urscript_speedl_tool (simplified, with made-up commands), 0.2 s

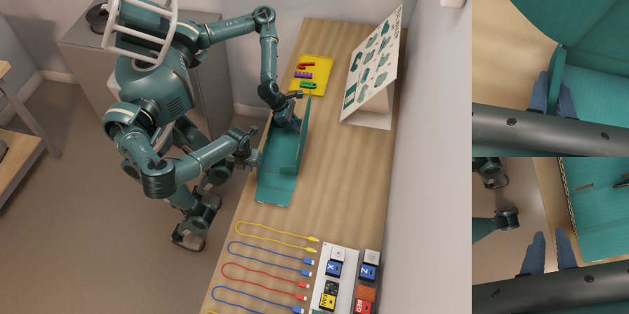R -65 1130 755, 8 99 14, 95 -3 -31, 16. L 135 1172 964, 53 83 -15, -27 0 -96, 9. Base. Camera 1198, -7 81 58, 100 9 0

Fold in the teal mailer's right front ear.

right: speedl(in_tool([-0.022, 0.034, 0.093, 0.07, -0.06, -0.07]), a=5)
right: rq_move(195)
left: speedl(in_tool([0.000, 0.000, 0.000, 0.00, 0.00, 0.00]), a=5)
left: rq_move(255)
set_base([0.000, 0.000, 0.00])
